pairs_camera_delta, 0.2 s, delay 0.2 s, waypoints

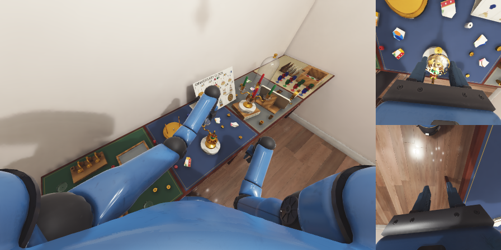R 401 224 820, 0 58 81, -76 -53 38, 41. L 118 -25 789, 0 58 82, 81 -47 34, 53. Base. Head -1 54. Camera 1622, 0 -58 -81

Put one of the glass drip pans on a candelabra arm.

R: position x=-1 y=+0 z=+0 rotation rx=-0.1 ry=+0.1 rz=-0.4 | L: position x=-2 y=+1 z=+4 rotation rx=-0.1 ry=+0.1 rz=-0.4 grip=-4 | base forward=+0 left=+0 turn_left=+0.0 | head pan=+0.8 tilt=+0.1
